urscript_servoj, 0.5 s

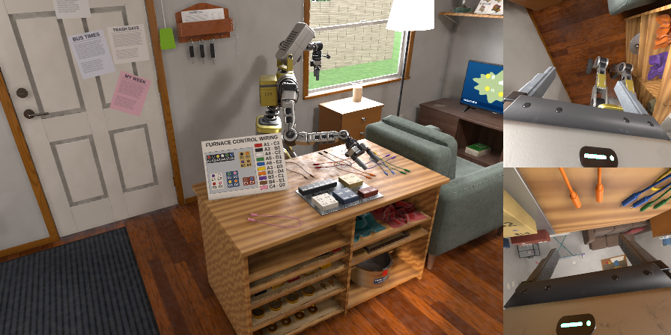R joints -6 45 13 93 3 -52 -128, 456 -610 90, 60 -61 -53, 71 70 0, 110. L joints -3 115 30 128 -54 93 -133, 283 288 349, 0 0 -100, 0 -100 0, 110. Torso joints 361. Base. Camera -98 -2383 990, -4 89 -45, 100 2 -5
servoj([-0.1074, 0.7859, 0.2270, 1.6292, 0.0569, -0.9129, -2.2354]) # right
rq_move(0) # right
servoj([-0.0557, 2.0157, 0.5270, 2.2389, -0.9410, 1.6226, -2.3230]) # left
rq_move(0) # left
set_torso([0.361])
set_base([0.000, 0.000, 0.0000])

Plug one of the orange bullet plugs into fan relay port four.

servoj([-0.1278, 0.7771, 0.2409, 1.6524, 0.0902, -0.9663, -2.2478]) # right
servoj([-0.0559, 2.0150, 0.5264, 2.2399, -0.9420, 1.6219, -2.3226]) # left
